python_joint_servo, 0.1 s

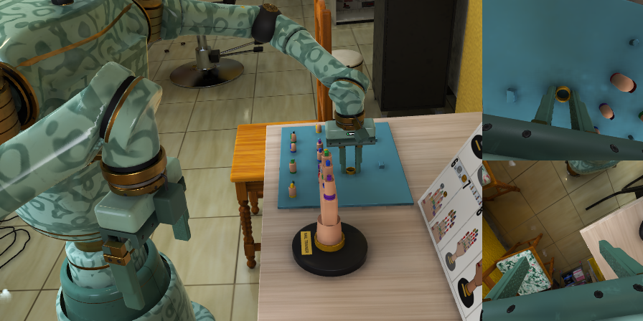R joints 93 69 -64 111 149 -141 96, 440 -363 1044, 0 0 -100, 0 100 0, 110. L joints 81 45 -94 80 -125 83 -62, 546 304 772, 2 0 -100, -97 -26 -2, 23. Torso joints 282. Base. Camera 741 -744 1463, -36 77 -52, 93 36 -11
right.servo_j([1.619, 1.200, -1.116, 1.932, 2.600, -2.452, 1.683])
right.gripper.move(0.110)
left.servo_j([1.408, 0.790, -1.636, 1.391, -2.181, 1.441, -1.077])
left.gripper.move(0.023)
torso.move(0.282)
base.move(0.000, 0.000, 0.000)

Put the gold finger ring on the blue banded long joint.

left.servo_j([1.438, 0.808, -1.638, 1.425, -2.181, 1.472, -1.077])
left.gripper.move(0.001)
